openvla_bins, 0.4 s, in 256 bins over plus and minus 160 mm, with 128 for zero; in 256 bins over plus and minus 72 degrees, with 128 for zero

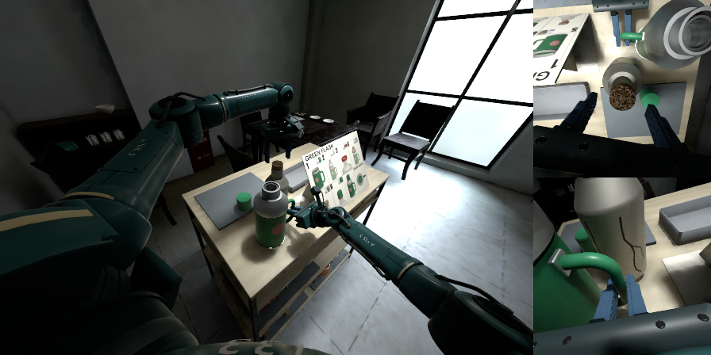R 95 127 686, -56 2 83, 77 -36 53, 14. L 40 -74 640, 0 81 58, -92 22 -31, 71. Base. Head 33 35. Camera 1446, 0 -82 -58

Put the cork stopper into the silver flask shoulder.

128 128 128 128 128 128 1 128 135 133 128 128 128 128 128 128 128 128 128
